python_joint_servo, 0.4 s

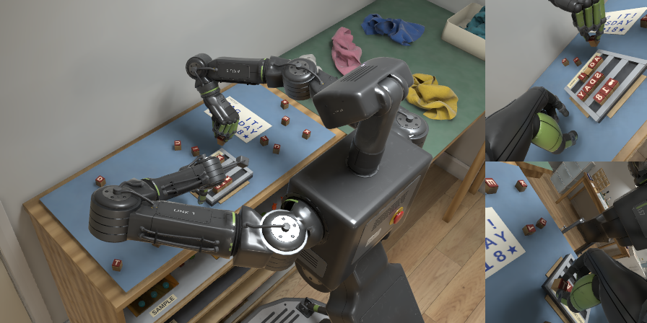R joints 88 3 -106 33 -55 112 13, 515 -83 87, -5 23 -97, -97 -23 -1, 7, tips 15 31 124, 16 61 125, 7 45 63, -10 43 56, -22 41 51. L joints 102 44 -120 133 42 -62 89, 403 117 78, -2 0 -100, -96 27 2, 17, tips 15 -25 124, 15 -69 125, 6 -44 74, -10 -41 66, -21 -39 60. Torso joints 388. Base. Camera -299 727 1203, 46 -51 -73, -70 -71 6
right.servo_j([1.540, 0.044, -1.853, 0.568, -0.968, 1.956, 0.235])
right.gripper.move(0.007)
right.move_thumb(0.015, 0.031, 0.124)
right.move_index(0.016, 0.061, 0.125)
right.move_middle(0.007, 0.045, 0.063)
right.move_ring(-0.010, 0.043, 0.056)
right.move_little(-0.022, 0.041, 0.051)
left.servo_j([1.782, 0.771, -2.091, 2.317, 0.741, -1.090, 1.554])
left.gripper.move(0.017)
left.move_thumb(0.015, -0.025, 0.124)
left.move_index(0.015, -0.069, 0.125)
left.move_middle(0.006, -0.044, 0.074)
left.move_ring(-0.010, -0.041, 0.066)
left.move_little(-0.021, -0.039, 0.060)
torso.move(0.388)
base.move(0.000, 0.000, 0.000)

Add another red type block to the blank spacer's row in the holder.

right.servo_j([1.613, -0.092, -2.066, 0.637, -1.173, 1.997, -0.426])
right.gripper.move(0.000)
right.move_thumb(0.016, 0.045, 0.120)
right.move_index(0.018, 0.048, 0.121)
right.move_middle(0.006, 0.045, 0.063)
right.move_little(-0.021, 0.041, 0.051)
left.servo_j([1.850, 1.162, -2.166, 2.304, 0.892, -0.789, 0.936])
left.gripper.move(0.016)
left.move_middle(0.007, -0.043, 0.074)
left.move_ring(-0.010, -0.040, 0.066)
torso.move(0.386)
